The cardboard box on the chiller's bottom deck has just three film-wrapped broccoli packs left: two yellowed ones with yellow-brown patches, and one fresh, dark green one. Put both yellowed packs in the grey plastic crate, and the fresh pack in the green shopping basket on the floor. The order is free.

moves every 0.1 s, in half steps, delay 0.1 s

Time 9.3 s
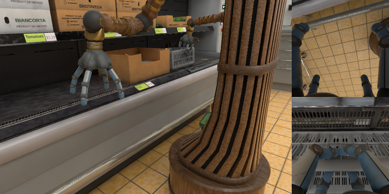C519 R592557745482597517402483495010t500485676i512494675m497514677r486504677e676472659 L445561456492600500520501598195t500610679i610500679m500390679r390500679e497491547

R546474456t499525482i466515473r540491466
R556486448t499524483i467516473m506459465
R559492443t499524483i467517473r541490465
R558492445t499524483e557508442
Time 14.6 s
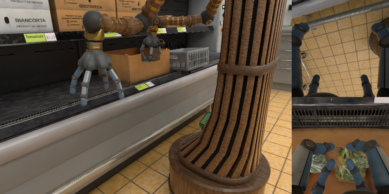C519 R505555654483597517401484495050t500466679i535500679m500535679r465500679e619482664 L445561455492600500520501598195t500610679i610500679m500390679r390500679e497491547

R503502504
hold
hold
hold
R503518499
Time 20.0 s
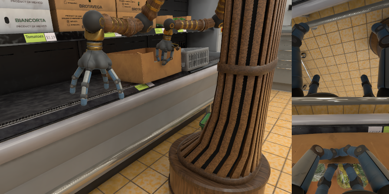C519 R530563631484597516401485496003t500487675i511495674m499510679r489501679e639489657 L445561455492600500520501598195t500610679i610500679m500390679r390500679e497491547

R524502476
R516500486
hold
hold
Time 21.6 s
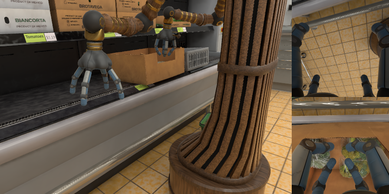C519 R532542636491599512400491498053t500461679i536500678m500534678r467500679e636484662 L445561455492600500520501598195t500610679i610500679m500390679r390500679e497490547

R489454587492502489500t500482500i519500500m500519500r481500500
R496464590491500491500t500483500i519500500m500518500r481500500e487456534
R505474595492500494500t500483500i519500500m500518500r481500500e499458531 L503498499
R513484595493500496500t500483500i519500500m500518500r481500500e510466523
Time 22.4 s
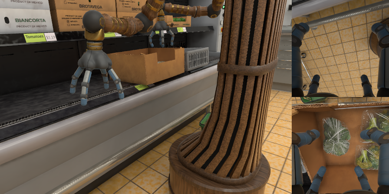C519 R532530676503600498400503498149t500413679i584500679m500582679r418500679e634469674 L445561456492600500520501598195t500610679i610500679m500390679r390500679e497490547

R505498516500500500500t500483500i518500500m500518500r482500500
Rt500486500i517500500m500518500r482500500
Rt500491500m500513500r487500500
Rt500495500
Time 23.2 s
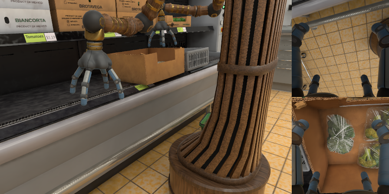C519 R533530680503600498400503498195t500390679i610500679m500610679r390500679e634469674 L445561456492600500520501598195t500610679i610500679m500390679r390500679e497490547

hold
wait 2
Rt500499499i501500499m500502499r498500499
Rt500492495i509500495m500509495r491500495
Rt500482488i519500489m500519489r481500489
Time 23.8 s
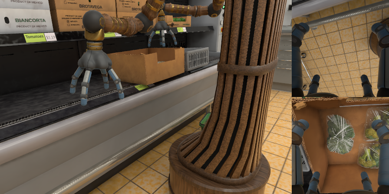C519 R533530680503600498400503498195t500389678i611500679m500610679r389500679e634469674 L445561456492600500520501598195t500610679i610500679m500390679r390500679e497490547

Rt500476483i524500485m500524485r476500485
Rt500482485i520500487m500520487r480500487
Rt500490491
R501498498t500497497
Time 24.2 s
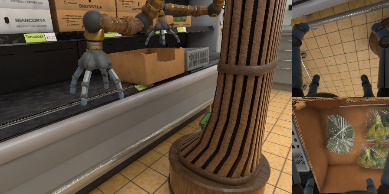C519 R533530680503600498400503498195t500365660i635500664m500635664r365500664e634469674 L445561456492600500520501598195t500610679i610500679m500390679r390500679e497490547

hold
Rm500501499
R496512503501498498500t500509507i494500503m500493503r507500503
R489536508500496496500t500514511i488500507m500487507r513500507
R485558510498494495500t500512510i487500508m500487508r513500508
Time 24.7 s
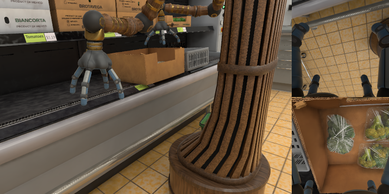C519 R532533680504600498400504497195t500367663i635500663m500633664r367500664e632469674 L445561456492600500520501598195t500610679i610500679m500390679r390500679e497490547

R485570510500494496500t500501501i498500501m500499500r502500501e471510494
R492576507501494498500t500506503i488500505m500487506r513500506e477514492
R498578504t500499500i495500503m500498502r502500502e484520487
R503576499502498501500t500503502m500497503r503500503
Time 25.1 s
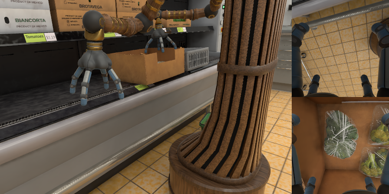C519 R529549682508600497401508492195t500377670i623500670m500622670r379500670e627472672 L444561456492600500520501598195t500610679i610500679m500390679r390500679e497491547

R505574496t500502501i497500502m500498502r503500502
R502564496t500517507i476500509m500476509r525500509
R502552496t500500499i498500501m500497501r503500501
R504542497t500506502i488500504m500488504r511500504
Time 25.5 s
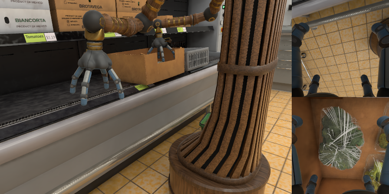C519 R530563682508600497401508492195t500382672i615500674m500616674r385500674e626477668 L445561456492600500520501598195t500610679i610500679m500390679r390500679e497491547

R505538496499500502500t500493498i513500495m500513495r486500495
R506538497t500495499
R505538498t500494498r489500495e495508493
R504538497501500503500
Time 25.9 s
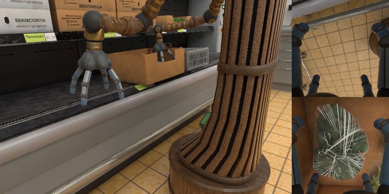C519 R530573682508600496401507492195t500380673i617500674m500617674r383500674e626481665 L445561456492600500520501598195t500610679i610500679m500390679r390500679e497491547

R505538496i502500499
R506534497
R504530497
R503522499
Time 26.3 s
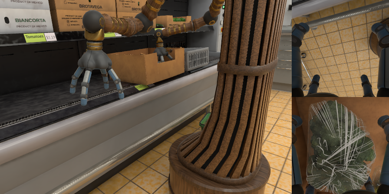C519 R531582681507600496401506491195t500378671i621500672m500621672r379500671e625483663 L445561456492600500520501598195t500610679i610500679m500390679r390500679e497491547

hold
hold
Rt500503502i497500502m500497502r501500501
Rt500506504i495500504m500495504r503500503
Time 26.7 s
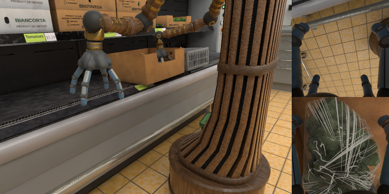C519 R531585681507600497401506492195t500378672i621500672m500621672r379500671e625484662 L445561456492600500520501598195t500610679i610500679m500390679r390500679e497491547

Rr504500503
Ri494500503m500494503r505500503
Rt500503502i492500504m500492504r506500504
Rm500493503r505500503
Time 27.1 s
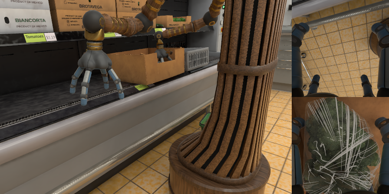C519 R531585681507600497401506492195t500384675i614500676m500614677r383500675e625484662 L445561456492600500520501598195t500610679i610500679m500390679r390500679e497491547

Rt500503502i495500503r501500500
Rt500503502i495500501m500495501r499500499
Rt500504502i495500501m500494501
Rt500504502i495500500m500494500
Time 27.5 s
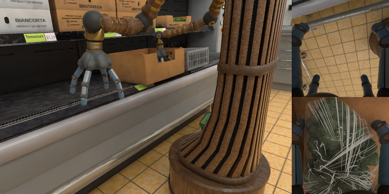C519 R531585681507600497401506491195t500387678i608500679m500608679r384500675e625484662 L445561456492600500520501598195t500610679i610500679m500390679r390500679e497491547

Rt500505501i496500500m500495500
Rt500500499i496500500m500502500
Rt500499500i496500500
Ri496500500
Ri496500499
Rt500503501i500501500m500498500r501500500
Rt500517505i480500504m500478505r521500507
Rt500532506i458500503m500456505r543500509
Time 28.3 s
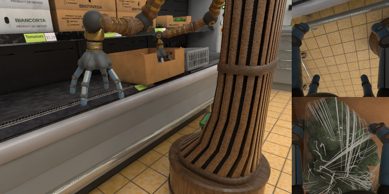C519 R531585681507600497401506491195t500389679i600500679m500605679r385500675e625484662 L445561456492600500520501598195t500610679i610500679m500390679r390500679e497491547

Rt500542506i441499498m500443502r556500507
Rt500541505i441497497m500453501r544500505
Ri439494497m500459501r536502505
Rt500539504i443492498r533503504
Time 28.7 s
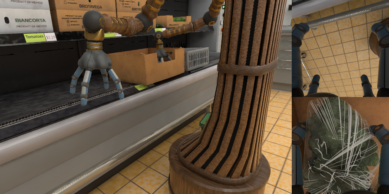C519 R531585682507600497401507491173t500396680i597503680m501589682r404498680e624484663 L445561456492600500520501598195t500610679i610500679m500390679r390500679e497491547

Rt501537505i443490498m501460501
R502496496
R496474498500500500500t501538505i443488498m500461501r532502505
R490448502499500497500t501538505i443487498m500462501
R487428502499500497500t502538504i442486497e485468524
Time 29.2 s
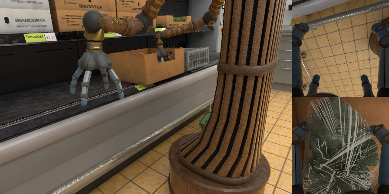C519 R531583681508600497401508491173t500395680i597504680m503588682r405498680e624483663 L445561456492600500520501598195t500610679i610500679m500390679r390500679e497491547

R487416502498500495500t502538504i442485497r532501504
R489406503497498492500t502538504i442484497m499464501
R489396503497498492500t502538505i442483497m499465501r531502504
R495392504497498492500t502539505e479454532
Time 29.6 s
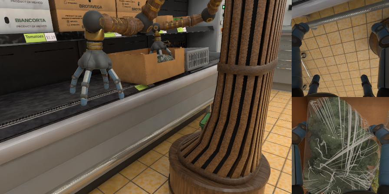C519 R529566682512599496401512490172t500395680i597503680m504587682r405498680e621476668 L445561456492600500520501598195t500610679i610500679m500390679r390500679e497490547

R505392503497498492500t503539505i441482497m498467502r529502504e485452533
R521394502497498492500t503539505e501456528
R538398500497498494500t503539505i441481496m498468502r528502504e518444534
R560412498497496496500t503539505i441480496e544432541
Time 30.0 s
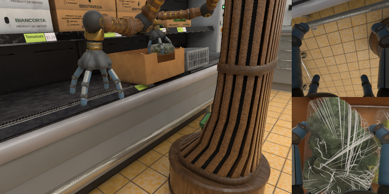C519 R530543683518598495402517489172t500395680i597502680m505587682r405498680e621467675 L444561456492600500520501598195t500610679i610500679m500390679r390500679e497490547

R576426497t503539505m497469502r527502504e565426539
R590440497498498499500t504539505i440479496r526502504e581438527
R599452496497498501500t504540505i440478496m497470502e594436520
R605466494498498504500t504540505r525502504e603450506
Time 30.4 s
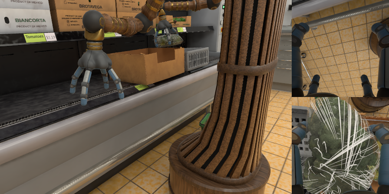C519 R545527682518598495402518486172t500395680i597502680m505587682r405498680e637453682 L445561456492600500520501598195t500610679i610500679m500390679r390500679e497490547

R605472494498498504500t504540505i440477495m497471502r524502504e607472490
R606482492497498505500t504540505i440476495e610488476
R607488493497498505500t505540505m496472502r523502504e612490468
R608496491498498504500t505540505
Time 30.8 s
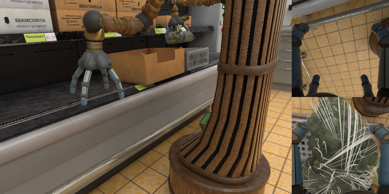C519 R568522681514599496402513485172t500395679i598502680m505587682r405498680e663446680 L445561456492600500520501598195t500610679i610500679m500390679r390500679e497490547

R607502490498498504500t505540505r522502504
R604512491500498504500t505540505r521501504
R602522490501498503500t505540505
R596536489499498502500t505540505m497473502
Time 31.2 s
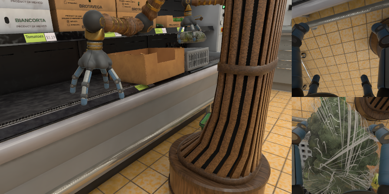C519 R595524679509600496402508482173t500395679i597502680m504587682r404498680e694445664 L445560456492600500520501598195t500610679i610500679m500390679r390500679e497491547

R589548490499498502500t505541505e569500441
R581560493t505541505
R571568494500500500500t505541505r521501504e542506454
R562576494t505541505e527478483
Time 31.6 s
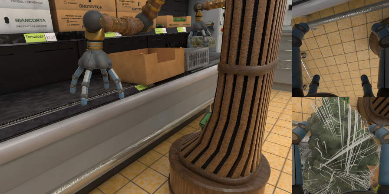C519 R612535678507600496402506481173t500395679i597502680m504587682r404498680e705446653 L445560456492600500520501598195t500610679i610500679m500390679r390500679e497490547

R556580496t505541505r521500504e514454507
R553584498501500498500t505541505m498473502e507478504 L499500497
R548586498t505541505r520500504e505516487
R546588499t505541505i439477495m498474502e502536479
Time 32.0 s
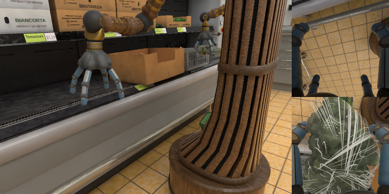C519 R626558678508600495402507480173t500395679i597502680m504587682r404498680e710444649 L445561456492600500520501598195t500610679i610500679m500390679r390500679e497491547

R541588499501500498500t505541505e499540479
R538590500t505541505e492544485
R537590499t505541505m499474502r520500504e490544485
R535590498503500499500t505541505r520499504
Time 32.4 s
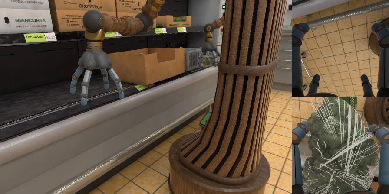C519 R635576678508600495402507480173t500395679i597502680m504587682r404497680e710451646 L445560456492600500520501598195t500610679i610500679m500390679r390500679e497491547

R533592497t505541505
R527594487501500498500t505541505
R523594483t505541505r519499504
R520592479t505541505
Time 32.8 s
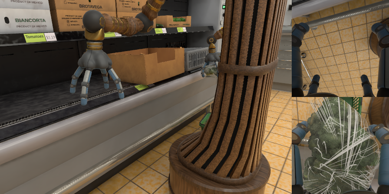C519 R642602676509599495402508480172t500395679i597502680m504587682r403497680e705465641 L445560456492600500520501598195t500610679i610500679m500390679r390500679e497491547

R520592479t505541505
R520594479t505541505
R521594477t505541505m500475502
R523592478t505542505r519499504
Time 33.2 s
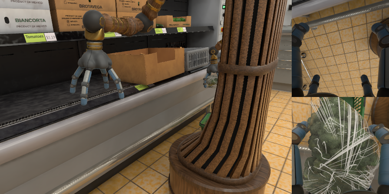C519 R647624672509599495402508480172t500395679i597502680m504586682r403497680e697477637 L445560456492600500520501598195t500610679i610500679m500390679r390500679e497491547

R524592476t505542505
R525592475t505542505
R527590474t505542505r519498504
R530584473503500499500t505542505
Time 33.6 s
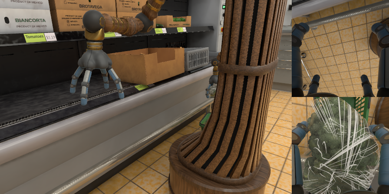C519 R653647667509599495402508480172t500395680i597502680m505586682r403497680e687490632 L445560456492600500520501598195t500610679i610500679m500390679r390500679e497491547

R527574474t505542505e449556464
R520554479t505542505
R515532485t505542505
R508512493t505542505
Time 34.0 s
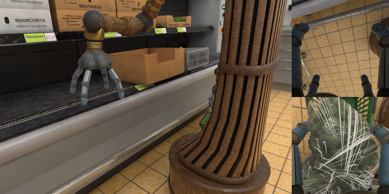C519 R658661662509600496402507480172t500395680i597502680m505586682r403497680e678498627 L445560456492600500520501598195t500610679i610500679m500390679r390500679e497490547

Rt505542505
Rt505542505
Rt505542505
Rt505542505
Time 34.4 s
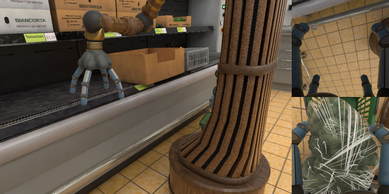C519 R659664662509600496402508480172t500395679i597502680m505586682r403497680e677500626 L445560456492600500520501598195t500610679i610500679m500390679r390500679e497490547

Rt505542505
Rt505542505
R499496502t505542505
Rt505542505
Rt505542505
Rt505542505
Rt505542505
Rt505542505r519499504 L501502498
R498500499t505542505e503504504 L501508498e500506500
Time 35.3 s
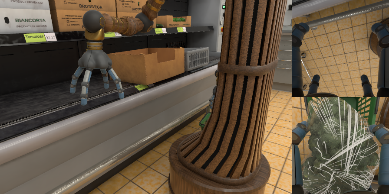C519 R659664662509600496402508480172t500395679i597502680m505586682r403497680e676500626 L445560456492600500520501598195t500610679i610500679m500390679r390500679e497490547

R500510500t505542505e503512504 L499516497e500516500
R501518498t505542505e502522501 L499522497e498524499
R501524498t505542505e502528501 L501528498e500528500
R498530499t505542505e502534501 L501534498e500534500
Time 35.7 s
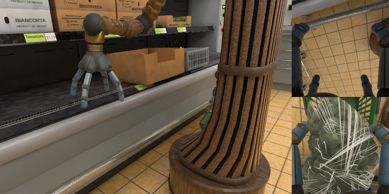C519 R659667662509600496402508480172t500395680i597502680m505586682r403497680e676503626 L445564456492600500520501598195t500610679i610500679m500390679r390500679e497494547

R500536500t505542505e499540502 L499542497e500540500
R500542500t505542505e493544501 L499548497e501542498
R500546500t505542505e488546501 L502552496e503542499
R498540499t505542505e497542501 L501544498e500542500
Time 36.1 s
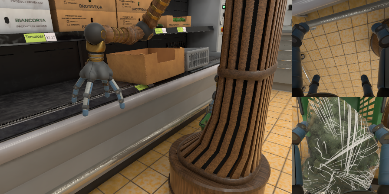C519 R659677662509600496402508480172t500395680i597502680m505586682r403497680e674515626 L445574456492600500520501598195t500610679i610500679m500390679r390500679e497505547

R500536500t505542505e504540502 L499540497e500542500
R502538501t505542505e499540502 L499544497e500542500
R500534500t505542505e502538501 L501542498e500540500
R500534500t505542505m499476502e502538501 L501540498e500538500
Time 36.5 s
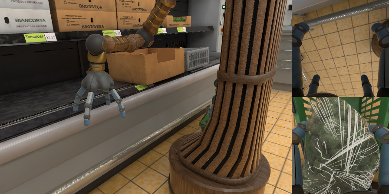C519 R658687662509600496402508480172t500395680i597502680m505586682r403497680e674524626 L445584456492600500520501598195t500610679i610500679m500390679r390500679e497514547

R503532499t505542505e504536502 L499538497e500538500
R499532497t505542505e504536502 L499536497e500538500
R502534501t505542505e500538500 L501540498e500538500
R500536500t505542505e499540502 L501540498e500538500
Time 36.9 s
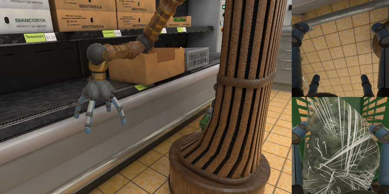C519 R659696662509600496402508480172t500395680i597502680m505586682r403497680e674533626 L445593455492600500520501598195t500610679i610500679m500390679r390500679e497522547

R500534500t505542505e504538502 L499538497e500538500
R500532500t505542505e506536501 L499538497e500538500
R500532500t505542505e505536503 L501538498e500538500
R500536500t505542505r519500504e499540502 L501542498e500540500
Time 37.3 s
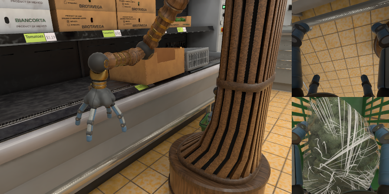C519 R659703662509600496402508480172t500395680i597502680m505586682r403497680e674539626 L445600455492600500520501598195t500610679i610500679m500390679r390500679e497529547

R500536500t505542505e500540500 L501542498e500540500
R498534499t505542505e504538502 L501538498e500540500
R500534500t505542505e502538501 L498540499e500540500
R500534500t505542505e502538501 L498540499e500540500
